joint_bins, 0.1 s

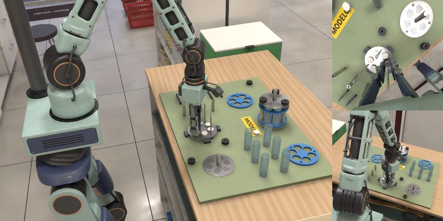R joints -10 29 -16 127 19 26 10, 408 -30 51, 0 1 -100, -53 -85 0, 18. Torso joints 438. Base. Camera 148 -1032 832, 13 82 -56, 98 -20 -7

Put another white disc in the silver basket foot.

128 128 128 128 128 128 128 19 128 128 128 128
